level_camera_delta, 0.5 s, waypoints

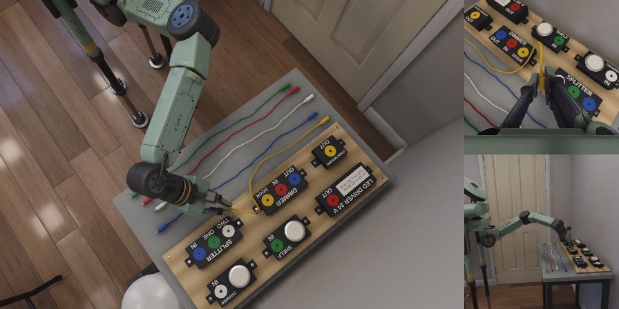R -20 885 101, 62 77 -15, -22 0 -98, 11. Base. Camera 1011, 0 96 26, 100 0 0

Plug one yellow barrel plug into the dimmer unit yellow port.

R594513529481549460489 B500500500
